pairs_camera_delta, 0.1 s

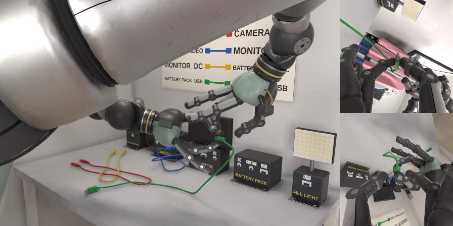R 133 33 703, -38 75 54, -92 -28 -26, 35, tips 0 -27 145, 23 100 131, 0 26 147, -23 102 129. L 105 60 738, 96 24 -15, 26 -96 12, 3, tips 0 14 145, 23 -77 146, 0 -7 146, -23 -76 145. Base. Camera 395, 0 -98 -20

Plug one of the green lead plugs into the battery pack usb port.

R: position x=-4 y=+6 z=+5 rotation rx=+0.5 ry=-1.0 rz=-0.1 grip=-2 thumb thumb_x=+0 thumb_y=+2 thumb_z=+0 index index_x=+0 index_y=+2 index_z=-2 middle middle_x=+0 middle_y=-2 middle_z=+0 ring ring_x=+0 ring_y=+0 ring_z=+1 | L: position x=+0 y=+0 z=+0 grip=-3 thumb thumb_x=+0 thumb_y=-11 thumb_z=-5 index index_x=+0 index_y=+1 index_z=+0 middle middle_x=+0 middle_y=+19 middle_z=-10 ring ring_x=+0 ring_y=+0 ring_z=+0
